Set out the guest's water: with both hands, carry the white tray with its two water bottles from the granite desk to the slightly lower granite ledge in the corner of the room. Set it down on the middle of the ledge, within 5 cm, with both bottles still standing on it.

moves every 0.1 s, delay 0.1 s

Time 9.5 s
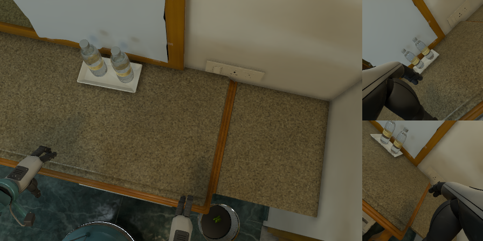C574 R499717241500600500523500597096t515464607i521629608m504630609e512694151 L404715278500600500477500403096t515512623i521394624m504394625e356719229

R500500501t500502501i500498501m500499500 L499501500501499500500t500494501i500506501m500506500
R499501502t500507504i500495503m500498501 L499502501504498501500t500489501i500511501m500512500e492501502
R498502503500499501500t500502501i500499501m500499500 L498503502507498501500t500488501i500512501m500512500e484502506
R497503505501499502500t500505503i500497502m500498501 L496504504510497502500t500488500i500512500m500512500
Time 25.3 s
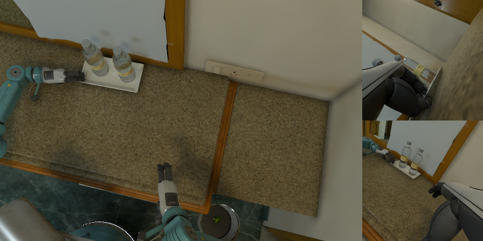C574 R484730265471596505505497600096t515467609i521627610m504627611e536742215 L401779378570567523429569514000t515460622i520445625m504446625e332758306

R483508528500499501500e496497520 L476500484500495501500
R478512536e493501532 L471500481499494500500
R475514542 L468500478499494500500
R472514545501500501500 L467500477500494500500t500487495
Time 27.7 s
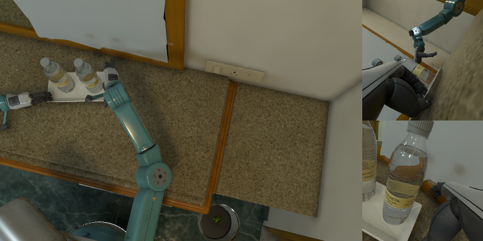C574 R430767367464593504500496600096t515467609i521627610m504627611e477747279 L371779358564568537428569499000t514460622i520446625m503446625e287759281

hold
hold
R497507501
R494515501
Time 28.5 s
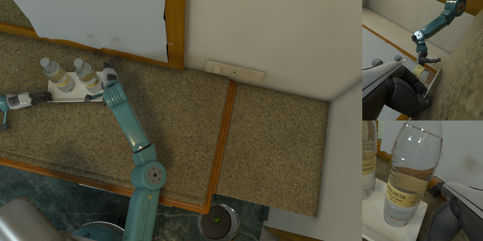C574 R427775370464593505500495600096t515467609i521627610m504627611e474750280 L371779358564568537428569499000t514460622i520446625m503446625e287759281

R496516500 Lt497486494
R497513500
R499507500
hold
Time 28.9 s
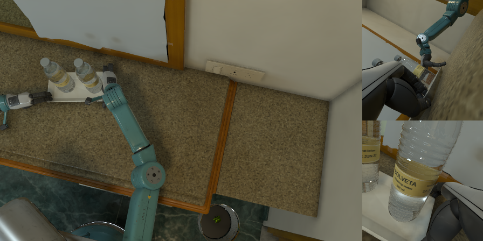C574 R425781370464593505500495600096t515466608i521627610m504627611e473753279 L371779358564568537428569499000t514460622i520446625m503446625e287759281

Rt500501501
Rt500503503i500496503m500497502
R500502500t500509507i500490507m500491507
Rt499513509i500487509m500488509
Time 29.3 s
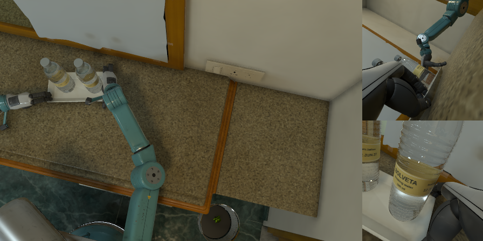C574 R425781370464593504500496600096t516466609i521626611m504626612e473753279 L371779358564568537428569499000t514460622i520446625m503446625e287759281

Rt499503503i500488508m500488508
Rt499498498i500501499m500487508
Rt499503501i500496501m500498499
Rt500511506i500491503m500496499
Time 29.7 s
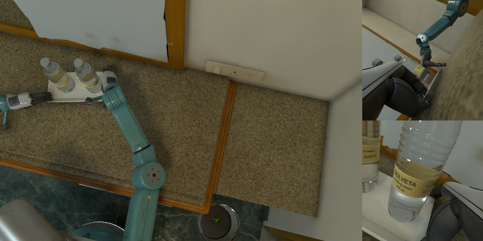C574 R425781370464593505500494600096t516469612i521617618m504617621e473753279 L371779358564568537428569499000t514460622i520446625m503446625e287759281

Rt500514507i500488505m500494500
Rm500493502
R500503499t499510505i499487506m500492503
R500503499t499510505i499485506m500492503 Lt496486494
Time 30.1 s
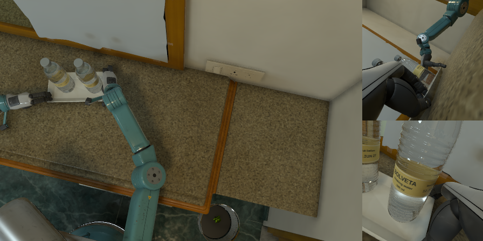C574 R425781370464593506500494600096t516475615i521616618m505614620e474754279 L371779358564568537428569499000t514460622i520446625m503446625e287759281

R500502499t499512504i499483506m500491503
R499502499t499512504
Rt499512504i499482506m499491502
hold
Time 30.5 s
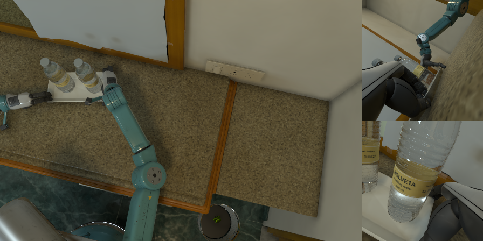C574 R425780370464593506500494600096t516478617i521616619m505613621e474753279 L371779358564568537428569499000t513460622i520446625m503446625e287759281

Ri499481506m500490503
hold
hold
R500500499 L499498500
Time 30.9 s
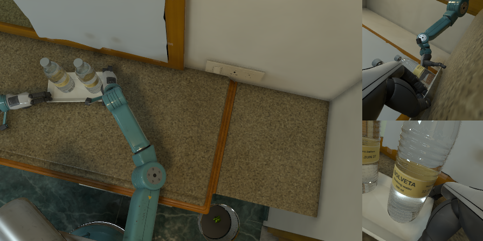C574 R425780370464593506500494600096t516478617i521615619m504612621e474754279 L370779358564568537428569499000t513460622i520446625m503446625e287759281

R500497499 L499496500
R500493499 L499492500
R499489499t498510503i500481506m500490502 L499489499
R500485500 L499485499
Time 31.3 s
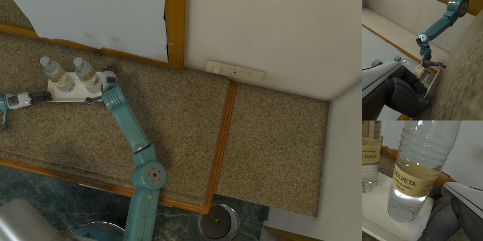C574 R425780370464593505500495600096t517478617i521615619m504612622e474753279 L370778358564568537427569499000t513461622i520446625m504446625e287758281

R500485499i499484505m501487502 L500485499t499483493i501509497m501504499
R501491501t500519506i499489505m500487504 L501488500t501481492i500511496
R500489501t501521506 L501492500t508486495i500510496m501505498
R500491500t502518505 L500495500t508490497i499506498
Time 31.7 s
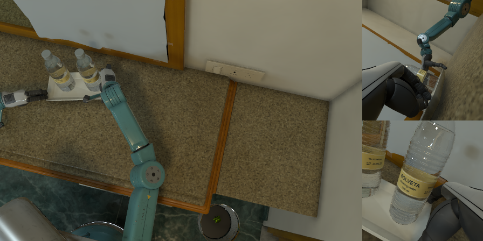C574 R425775370464593504500495600096t513485620i521596626m504608624e473750280 L370772358564568537427569499000t509456621i521454622m504447625e286756281

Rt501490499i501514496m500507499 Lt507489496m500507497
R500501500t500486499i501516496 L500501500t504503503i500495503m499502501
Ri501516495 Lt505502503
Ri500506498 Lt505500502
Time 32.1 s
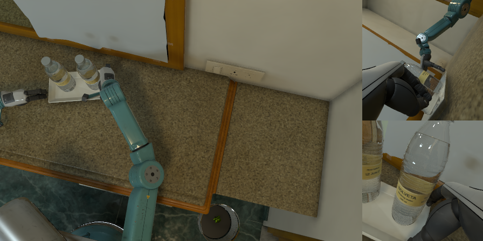C574 R425773370464593505500495600096t515490624i521601626m504604625e472749280 L370771358564568537427569499000t510458622i520454623m504448625e286755281

R500500500t500501500i500501499m500500501 Lm500502499
R500500501500499500500t500495497i500506497m500505498 L499501501499500500500t502500500i500499500m500499499
R501500501500498500500t500489495i500511494m500510494 L498501503498501499500t502505500i500493500m500494499
R501501502500497500500t501484491i500515490m500514490 L497502507497501498500t502509500i500487501m500491499
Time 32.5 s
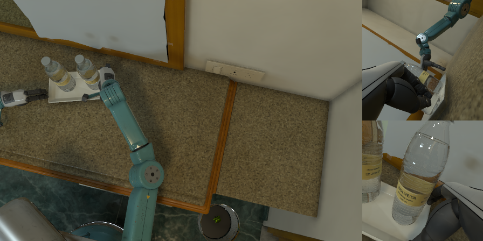C574 R425772370464593504499495600096t515487622i521606624m504608625e472748280 L370771358564568536427569499000t513459624i521449625m504449625e286755281

R502501503500496500500t502484490i500514490m500516489 L496504509495502497500t501509500i500489500m500490500
R502501504500495500500t499490492i500511491m500511491 L495505510494502496500
R502501505500495500500t499496495m500506495 L495504510495502496500
R502501505500495500500t499498497 L497507507496501498500
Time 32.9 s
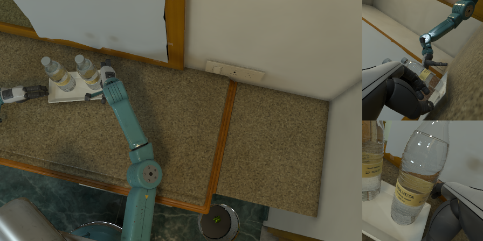C574 R426773371464593502494495600096t516469612i521624612m504625613e470747280 L368773361568567530430572496016t515468624i521438625m504438625e289757284

R501501503500496500500e494491501 L502511503
R501503502500498500500e499494500 L505512501
R501507501e501499500 L507510502
R500512500e502504500 L508507502
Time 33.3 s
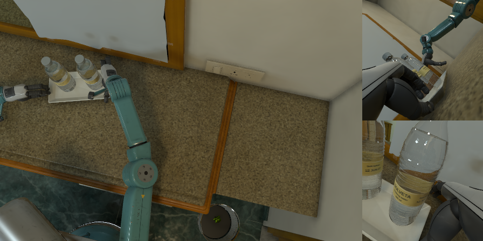C574 R426773373464593500488495599096t515467609i521626609m504627611e468744281 L369776362569567527432573494017t515469624i521437625m504437625e292759286

R499514500e503505500 L510503502
R499514500e504505500 L511502502
R500513500e504504501 L510502502i500501500
R500510500 L506502501t501503501i500505500m500504500
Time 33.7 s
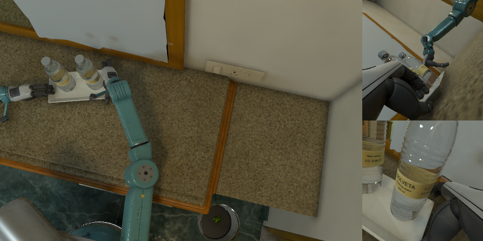C574 R426779373464593500488495599096t515467609i521626609m504627611e469746281 L372778364569567527432573494015t515467623i521437625m504437625e294760288

R499507500m500500501 L503505501
Rt500506505i500495505m500494505 L500507500t501502501i500505500m500504500
Rt500511509i500489509m500488509 L499508500i500505500m500504500
R500502501t500512509i500488509m500488509 Li500505500m500504500
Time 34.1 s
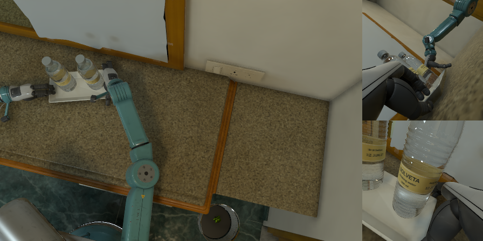C574 R426781373464593500488495599096t516467609i521626611m504626612e469747281 L373778364569567528432573494010t515466623i521442625m504441625e294760288

Rt499510507i500487509m500488508 Li500506500m500505500
R499502501t499503502i500497501m500499500 Lm500505501
Rt499500499i500494501 Lm500505500
R499503500 Lt501498500i500505498m501500499
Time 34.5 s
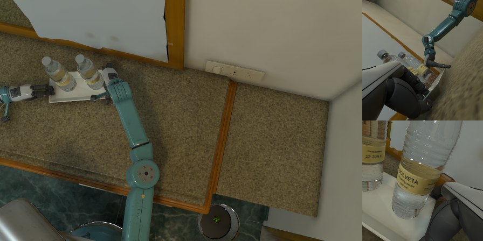C574 R426780373464593501489495599096t516473615i521619618m504615621e470747281 L372779364569567528432573495002t515464623i521447626m504447626e294761288

Rt500505502i500491505m500497502 Lt502490497i499510495m501502497
R500501500t499506503m500496502 L501505500500500500500t503482493i498514493m501505496
Rt499506503i500491504m500495502 Lt503484494
Lt503484494i499516493m500506497
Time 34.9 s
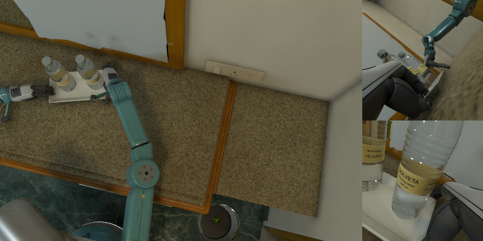C574 R426781373464593501489495599096t516474615i521617618m504615620e470747281 L372779364569567528432573495000t515462622i520448625m505447624e294761288

Rt499504502i500490504 L500503501
Rt499505502
R500501499t499505502i500489504m499496501 L500501501
R500499500 L500499501
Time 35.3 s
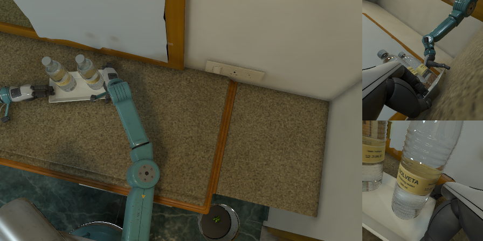C574 R426780373464593501489494599096t516477617i521617618m505614621e470747281 L372779364569566528432573495000t514462622i521448625m504447624e294761288

R500496500t499505501i500487505m500495501 L500497501
R500493499e500492500 L500494500i499514494m500505498
R500490499t499506502i500486505e500489500 L500491500t501489496i499511496m500502499
R500487499i500484506m500494502 L500488500t502486495i499512495m500503499
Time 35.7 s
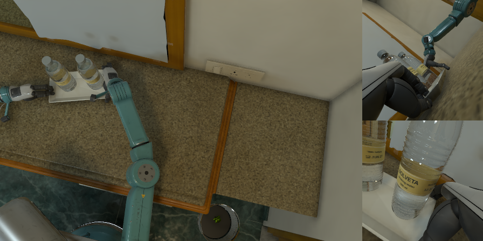C574 R426780373464593500488495599096t516479617i521617618m504613621e470746281 L372778364569567527432573494000t515463623i521449625m504448624e294761288

R499487499t498506503 L500487499t502483494i499513495
R500487500t498508503i500484506 L500488499t502481493i499513494
R500490500 L500492499t502480492
Rt499511504i500484506
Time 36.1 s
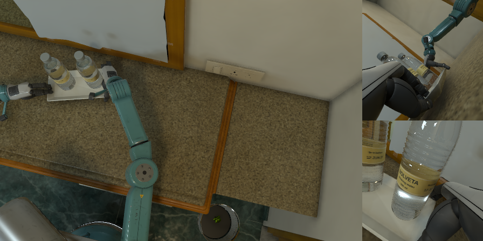C574 R426776373464593500489496599096t516478617i521615619m503612622e469742281 L373774364569567527432573494000t515464623i520450625m504449624e294759288

Rt499512504i500483505m502494500
L500498500
hold
hold
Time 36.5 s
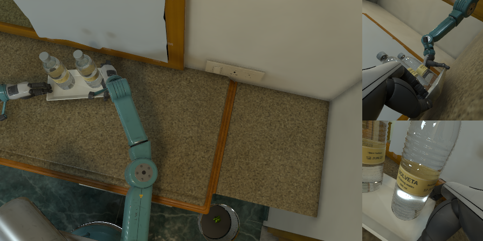C574 R426775373464593500489496599096t516478617i521615619m503612622e469742281 L373774364569567527432573494000t514464623i518450625m504449624e293758288

hold
L500498499
hold
Rt498512504i500482506
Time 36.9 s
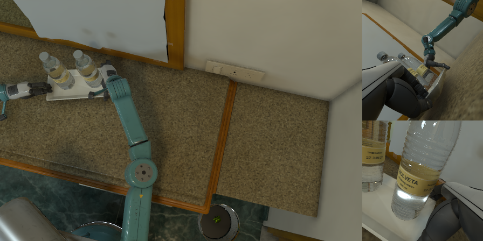C574 R426775373464593500489496599096t516478617i521615619m503612621e469742281 L373773364569567527432573494000t514464623i518450625m504449624e293758288

hold
hold
R503497497 L503498498
R506497495 L506498496
